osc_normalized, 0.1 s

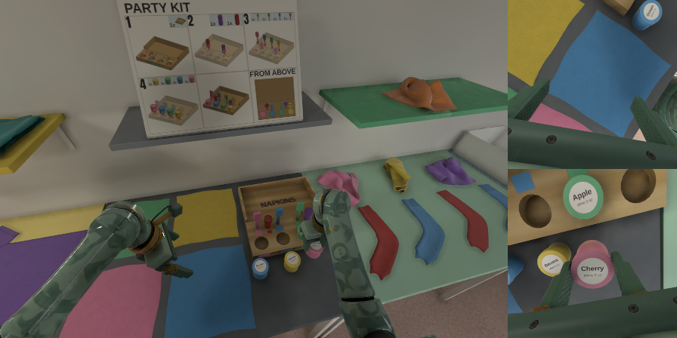R 385 -273 100, 1 -1 -100, 0 -100 1, 50. L 407 123 171, 11 -32 -94, -94 -34 1, 110. Base. Head -12 42. Camera 116 -18 709, 73 -16 -67, -21 -98 0

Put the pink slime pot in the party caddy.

[0.050, 0.097, 0.004, 0.000, 0.000, 0.000, 0.27, 0.000, 0.000, 0.000, 0.000, 0.000, 0.000, -1.00, 0.000, 0.000, 0.000, 0.000, 0.000]
